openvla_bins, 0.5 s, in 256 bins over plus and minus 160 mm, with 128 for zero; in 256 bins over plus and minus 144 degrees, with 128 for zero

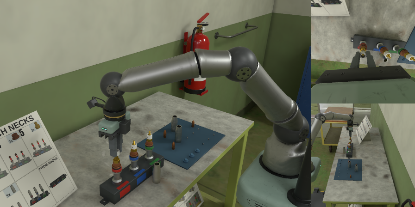R -125 149 944, -2 91 42, 43 -37 82, 20. Base. Camera 1525, 2 -91 -42

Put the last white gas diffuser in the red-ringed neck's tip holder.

128 141 134 128 128 128 0 128 128 128
